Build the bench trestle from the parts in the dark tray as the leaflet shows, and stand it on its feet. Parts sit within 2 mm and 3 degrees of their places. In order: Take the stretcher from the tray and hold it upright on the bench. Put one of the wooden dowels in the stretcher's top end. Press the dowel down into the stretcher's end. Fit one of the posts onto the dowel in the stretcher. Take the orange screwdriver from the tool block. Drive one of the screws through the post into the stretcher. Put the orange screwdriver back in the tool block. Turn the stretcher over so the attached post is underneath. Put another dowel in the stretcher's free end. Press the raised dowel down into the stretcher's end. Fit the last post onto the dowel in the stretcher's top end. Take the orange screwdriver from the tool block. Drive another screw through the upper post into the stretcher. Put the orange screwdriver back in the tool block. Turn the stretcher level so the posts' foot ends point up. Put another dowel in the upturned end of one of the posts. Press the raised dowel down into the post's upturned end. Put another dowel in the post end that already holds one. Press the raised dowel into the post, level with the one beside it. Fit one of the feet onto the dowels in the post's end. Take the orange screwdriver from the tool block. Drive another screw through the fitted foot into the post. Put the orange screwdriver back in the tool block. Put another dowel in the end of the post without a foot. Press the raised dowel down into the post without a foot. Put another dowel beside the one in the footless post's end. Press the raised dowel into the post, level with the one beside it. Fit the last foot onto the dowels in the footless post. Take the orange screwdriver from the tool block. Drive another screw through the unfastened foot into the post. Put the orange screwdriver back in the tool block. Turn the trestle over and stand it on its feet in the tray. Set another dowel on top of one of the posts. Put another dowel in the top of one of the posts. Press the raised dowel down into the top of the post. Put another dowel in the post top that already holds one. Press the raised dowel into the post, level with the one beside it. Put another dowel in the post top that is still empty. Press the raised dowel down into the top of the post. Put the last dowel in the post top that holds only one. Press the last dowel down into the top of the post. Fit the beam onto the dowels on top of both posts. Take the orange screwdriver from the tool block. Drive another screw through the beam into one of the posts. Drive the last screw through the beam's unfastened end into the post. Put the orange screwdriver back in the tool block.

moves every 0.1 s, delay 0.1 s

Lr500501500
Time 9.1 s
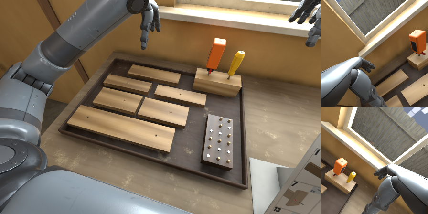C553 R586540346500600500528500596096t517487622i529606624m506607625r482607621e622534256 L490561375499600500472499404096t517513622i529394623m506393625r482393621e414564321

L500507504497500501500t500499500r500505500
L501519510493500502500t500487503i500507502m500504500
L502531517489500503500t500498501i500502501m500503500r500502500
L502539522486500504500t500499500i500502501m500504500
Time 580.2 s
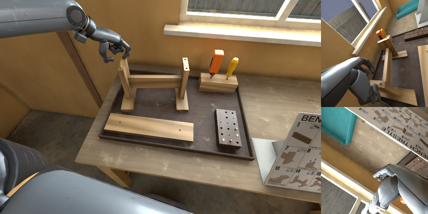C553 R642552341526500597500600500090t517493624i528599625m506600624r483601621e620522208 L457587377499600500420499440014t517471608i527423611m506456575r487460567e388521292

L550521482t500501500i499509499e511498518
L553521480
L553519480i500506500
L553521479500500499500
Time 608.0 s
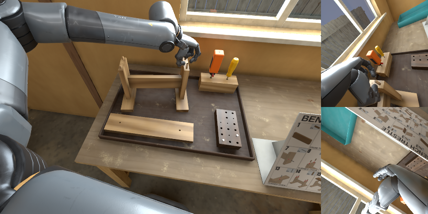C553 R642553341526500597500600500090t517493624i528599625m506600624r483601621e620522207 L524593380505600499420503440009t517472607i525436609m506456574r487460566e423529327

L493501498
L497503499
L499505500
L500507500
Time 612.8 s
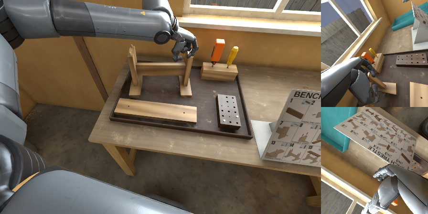C553 R642553341526500597500600500090t517493624i528599625m506600624r483601621e620522207 L521587379505600499420503440009t517472607i526436609m506456575r487460566e419527324

Lt500502503i500495506m500500505r500500502
Lt500515514i501481515m500496523r500501516
Lt499529515i503467514m500473542r500486542
Lt500535510i503467506m500450541r497456552
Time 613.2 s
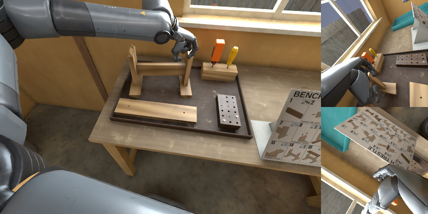C553 R642553341526500597500600500090t517493624i528599625m506600624r483601621e620522208 L521587379505600499420503440012t517473610i526432614m506457578r487460568e420527325

Lt501527501i502481500m500443524r495441536
Lt501514498i501491498m500468507r496449512
Lm500482500r498475500
Lr499488498
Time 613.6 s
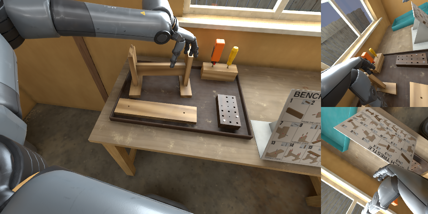C553 R642553341526500597500600500090t517493624i528599625m506600624r483601621e620522208 L521587379505600499420503440096t517511622i529396624m506400625r483405623e420527325

Li500499500
hold
hold
L492512495500494500500t500498501i500503501m500503500r500502500
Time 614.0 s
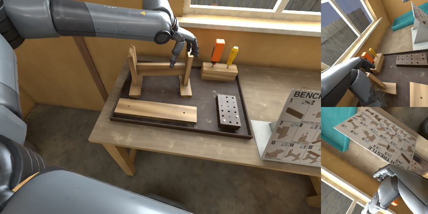C553 R642553341526500597500600500090t517493624i528599625m506600624r483601621e620522207 L521587379505600499420503440096t517513622i529394623m506393625r482394621e420527325

L484525491500488501500
L477536488500484501500
L474542486500481501500
L472545484499480501500
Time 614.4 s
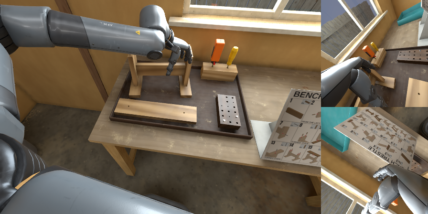C553 R642553341526500597500600500090t517493624i528599625m506600624r483601621e620522208 L515596376504600500430503429096t517511623i529396624m506396624r482396621e415530323

L473545484499480501500
L473545484500480501500
L473545484500480501500e490522495
L473545484500480501500e494520497
